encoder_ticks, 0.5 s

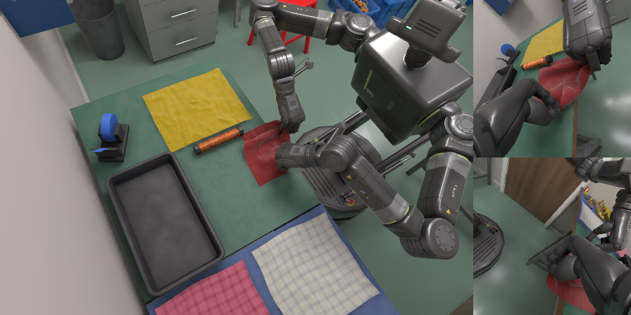R joints 102 50 -77 121 104 -65 -21, 420 -80 808, 0 0 -100, -1 100 0, 0, tips 16 46 122, 24 49 125, 6 54 127, -10 43 56, -22 42 51. L joints 100 37 -70 110 80 -71 15, 520 41 829, 0 0 -100, -55 84 0, 0, tips 18 -36 125, 21 -50 126, 7 -45 124, -10 -43 56, -22 -42 51. Torso joints 110. Base. Camera 892 291 1644, -27 -37 -89, -87 48 7
3206,2614,1175,3429,3235,1311,1811,0,16,46,122,24,49,125,6,54,127,-10,43,56,-22,42,51,3182,2470,1247,3300,2960,1244,2223,0,18,-36,125,21,-50,126,7,-45,124,-10,-43,56,-22,-42,51,110,0,0,2048

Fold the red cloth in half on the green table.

3204,2621,1174,3451,3232,1316,1826,0,19,69,110,19,33,118,5,37,117,-10,43,56,-21,42,51,3189,2477,1237,3313,2961,1251,2235,0,18,-58,116,20,-37,120,5,-38,120,-10,-43,56,-21,-42,51,111,0,0,2048
